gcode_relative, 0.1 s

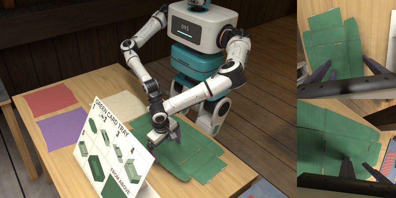R 408 202 16, -2 52 -85, -4 85 52, 0. L 488 280 36, -23 -1 -97, 97 4 -23, 128. Base. Camera 1053 871 920, -50 -64 -59, -79 62 0

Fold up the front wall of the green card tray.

T1 G91 G1 X0.0 Y0.0 Z0.0 A0.0 B0.0 C0.0 S0.2
T2 G91 G1 X-2.6 Y-0.1 Z5.5 A0.0 B0.0 C0.0 S127.9
